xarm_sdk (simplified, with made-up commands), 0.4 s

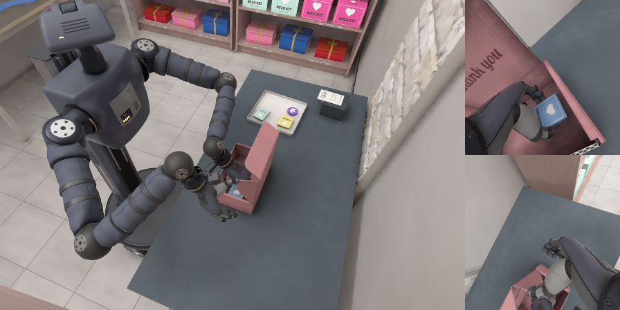R 602 -183 251, 47 69 -56, 23 -70 -67, 81, tips 15 -1 124, 21 95 125, 4 95 125, -13 94 122, -28 95 107. L 564 -26 26, 2 0 -100, -100 1 -2, 55, tips 15 -9 125, 24 -78 126, 6 -79 126, -10 -42 59, -22 -41 54. Base. Camera 733 -561 987, -21 57 -80, 93 36 1
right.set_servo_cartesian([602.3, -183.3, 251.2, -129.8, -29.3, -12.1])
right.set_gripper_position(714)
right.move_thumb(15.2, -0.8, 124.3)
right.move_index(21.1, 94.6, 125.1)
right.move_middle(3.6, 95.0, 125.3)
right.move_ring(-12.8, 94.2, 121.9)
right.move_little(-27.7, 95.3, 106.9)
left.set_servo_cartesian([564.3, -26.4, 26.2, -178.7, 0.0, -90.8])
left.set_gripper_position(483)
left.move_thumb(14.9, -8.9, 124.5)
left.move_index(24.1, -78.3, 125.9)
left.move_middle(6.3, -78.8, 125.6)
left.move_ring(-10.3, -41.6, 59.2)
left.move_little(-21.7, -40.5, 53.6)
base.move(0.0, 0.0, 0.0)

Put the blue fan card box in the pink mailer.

right.set_servo_cartesian([602.0, -183.1, 251.1, -129.8, -29.3, -12.1])
right.set_gripper_position(713)
right.move_thumb(15.5, -1.0, 124.4)
right.move_index(21.1, 93.8, 124.8)
right.move_middle(3.6, 94.9, 125.2)
right.move_ring(-13.1, 93.5, 121.7)
right.move_little(-27.6, 95.3, 107.0)
left.set_servo_cartesian([564.3, -26.5, 16.9, -178.6, -0.1, -90.8])
left.set_gripper_position(353)
left.move_thumb(15.1, -15.8, 124.5)
left.move_index(23.8, -74.5, 125.7)
left.move_middle(6.1, -76.3, 124.6)
left.move_ring(-10.5, -41.9, 59.2)
left.move_little(-21.3, -40.5, 53.5)
